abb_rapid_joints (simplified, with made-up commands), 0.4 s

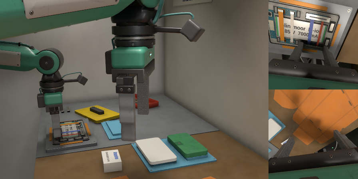R joints 41 10 -63 87 40 -98 60, 530 10 194, 0 0 -100, 0 -100 0, 110. L joints -34 -6 15 115 3 -81 12, 218 311 38, 1 0 -100, 47 -88 1, 55. Torso joints 823. Base. Camera 622 -423 353, -21 95 -24, 98 21 -3
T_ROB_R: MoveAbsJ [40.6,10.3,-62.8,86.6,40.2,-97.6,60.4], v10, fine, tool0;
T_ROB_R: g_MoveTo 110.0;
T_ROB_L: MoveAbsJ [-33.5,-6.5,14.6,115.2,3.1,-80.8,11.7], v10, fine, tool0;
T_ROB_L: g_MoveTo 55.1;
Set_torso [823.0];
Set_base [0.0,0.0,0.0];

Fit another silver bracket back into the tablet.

T_ROB_R: MoveAbsJ [40.6,10.2,-62.8,86.4,40.2,-97.6,60.4], v10, fine, tool0;
T_ROB_L: MoveAbsJ [-33.0,-6.5,14.7,112.4,2.8,-78.1,12.0], v30, fine, tool0;
T_ROB_L: g_MoveTo 40.1;
Set_base [0.1,0.1,0.0];
